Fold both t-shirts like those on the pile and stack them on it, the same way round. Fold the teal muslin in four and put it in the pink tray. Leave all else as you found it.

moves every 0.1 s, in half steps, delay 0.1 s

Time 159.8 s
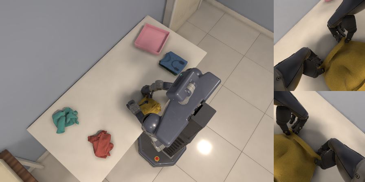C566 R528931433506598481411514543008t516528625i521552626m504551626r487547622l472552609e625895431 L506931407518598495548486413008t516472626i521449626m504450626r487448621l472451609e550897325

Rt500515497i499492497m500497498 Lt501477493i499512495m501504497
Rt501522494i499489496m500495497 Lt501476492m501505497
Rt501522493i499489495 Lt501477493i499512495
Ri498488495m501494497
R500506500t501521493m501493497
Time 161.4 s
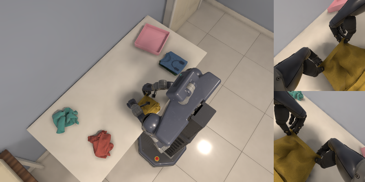C566 R528920433495599488410501544003t516533624i520551626m504550626r487547622l473549609e629893433 L506919406512599506548500412004t516467625i522448626m504448626r487453621l472451609e554895322

R500466500505500511500e510492511 L499466498509500505500
R500476500503500507500e505496506 L499478498506500504500
R500488500i500487495 L499488498
Lm500507497
L500500500
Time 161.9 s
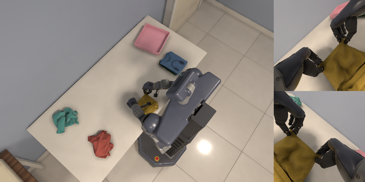C566 R528913434488599491410493544003t516533624i521551626m504550626r487547622l473549609e631891434 L505913407509599513548507413004t516467625i522448626m504448626r487453621l472451609e556894321

hold
Li498514494
hold
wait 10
R498482501502500504500 L498484501503500501500
R494466505503500505500 L493466503506500504500
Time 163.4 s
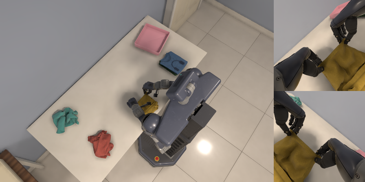C566 R528913434488599491410493544003t516533625i522551626m504550626r487547622l473549609e631891434 L505913407509599513548507413004t515467625i520448626m503448626r487453621l472451609e556894321

R489450510504500509500 L488448508509500505500
R486440511505500511500 L486438511510500506500
R481434516505500511500 L480436514512500506500
R479436517505500511500 L478436515512500506500
R477438518506500513500 L477438518512500506500
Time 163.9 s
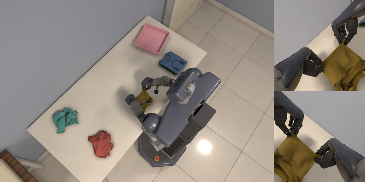C566 R523897438479598495411483543003t516533624i522551626m504550626r487547622l473549609e623896429 L501897411504598522548517414004t515467625i520448626m503448626r487453621l472451609e548897326

R476440520506500513500 L476440520512500506500
R474442524505500511500 L472442520510500506500
R470442526505500511500 L471442523510500506500
R468444526507500510500 L467446525510500506500
R467448527507500510500e386484439 L467448527512500506500
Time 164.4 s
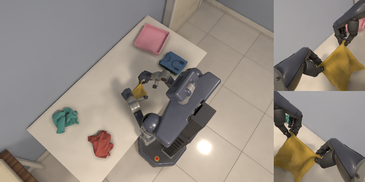C566 R515881444468595500414471542003t516533624i522551626m504550626r487547622l473549609e599901413 L493881418498595531546529416004t515467625i520448626m503448626r487453621l472451609e529901336

R466450530505500511500e395474453 L465450528512500506500
R466452530505500511500e405470473 L464452531510500506500
R463454534505500511500 L463454534510500506500
R463460534505500511500 L463458534509500505500e441484524
R471468527504500509500 L468468526509500505500
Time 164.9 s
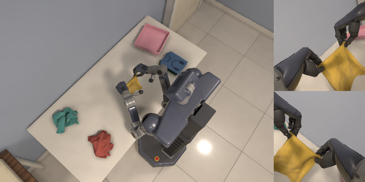C566 R504868454460591504417461540003t516533624i522551626m504550626r487547622l473549609e571894403 L482868427494591540544538419003t516466625i520448626m503448626r487453621l472451609e511898347

R480478519503500505500 L479480517506500504500
R493488508 L492490506
L501494502
hold
hold
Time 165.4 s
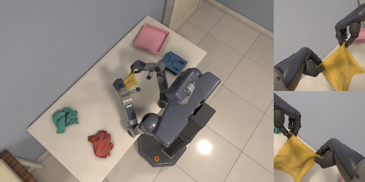C566 R500864457457590506418458539003t516533624i522551626m504550626r487547622l473549609e563890404 L478864430492590543544542420003t516466625i520448626m503448626r487453621l472451609e504895349

hold
hold
hold
hold
R504498500
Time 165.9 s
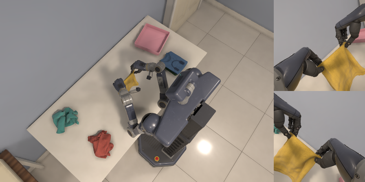C566 R500864457457590506418458539003t516533624i522551626m504551626r487547622l473549609e563890404 L478864430492590543544542420003t516466625i520448626m503448626r487453621l472451609e504895349

hold
hold
hold
hold
hold
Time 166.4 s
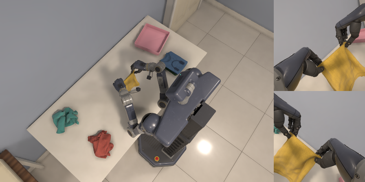C566 R501864457457590506418458539003t516533624i522551626m504551626r487547622l473549609e563890404 L478864430492590543544542420003t516466625i520448626m503448626r487453621l472451609e504895349

hold
hold
hold
hold
hold
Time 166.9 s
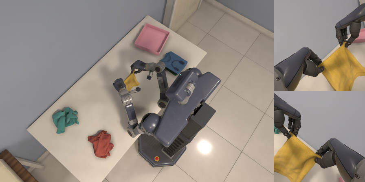C566 R501864457457590506418458539003t516533624i522551626m504551626r487547622l473549609e563890404 L478864430492590543544542420003t516466625i520448626m503448626r487453621l472451609e504895349

hold
hold
hold
hold
hold
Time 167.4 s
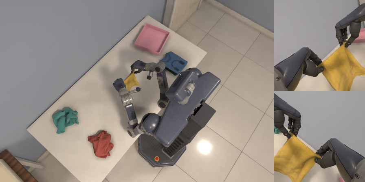C566 R501864457457590506418458539003t516533624i522551626m504551626r487547622l473549609e563890404 L478864430492590543544542420003t516466625i520448626m503448626r487453621l472451609e504895349

hold
hold
hold
hold
hold
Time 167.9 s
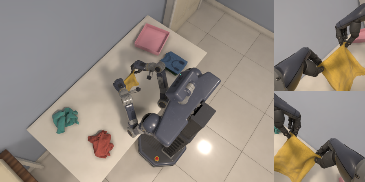C566 R501864457457590506418458539003t516533624i522551626m504551626r487547622l473549609e563890404 L478864430492590543544542420003t516466625i520448626m503448626r487453621l472451609e504895349

hold
B500497500
B499490500
B498481500
B496472500
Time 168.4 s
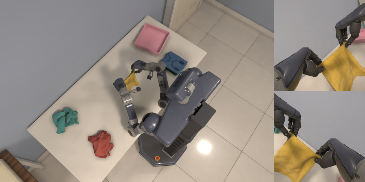C566 R502864458457590506418458539003t516533624i522551626m504551626r487547622l473549609e564890405 L479864432492590543544542421003t516466625i520448626m503448626r487453621l472451609e506895351

B495464500
B495456500
B494450500
B493445500
B493441500
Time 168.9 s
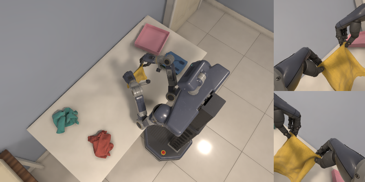C566 R520864475457590506418458539003t516533624i522551626m504551626r487547622l473549609e580890419 L497864448492590543544542420003t516466625i520448626m503448626r487453621l472451609e521895365

B493437501
B492434501
B492432500
B492431500
B491432500
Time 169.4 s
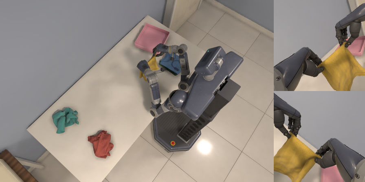C566 R547864499457590506418458539003t516533624i522551626m504551626r487547622l473549609e607890443 L524864472492590543544542420003t516466625i520448626m503448626r487453621l472451609e548895388

B491434500
B492437500
B493441501
B494446501
B495452500
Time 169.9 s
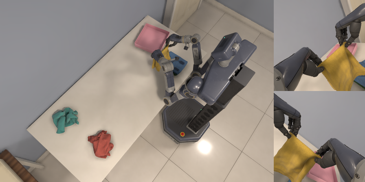C566 R574864522457590505418458539003t516533624i522551626m504551626r487547622l473549609e634890467 L551864495492590543544542420003t516466625i520448626m503448626r487453621l472451609e575895412

B495458500
B496465500
L499498494 B497474500
B498482500
B498490500
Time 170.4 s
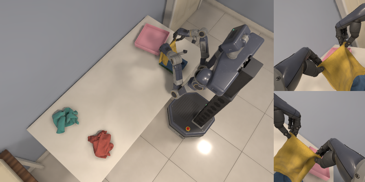C566 R588864536456590505418458539003t516533624i522551626m504551626r487547622l473549609e649890482 L566864509492590543544542420003t516466625i520448626m503448626r487453621l472451609e591895427

hold
hold
R500498496
hold
hold
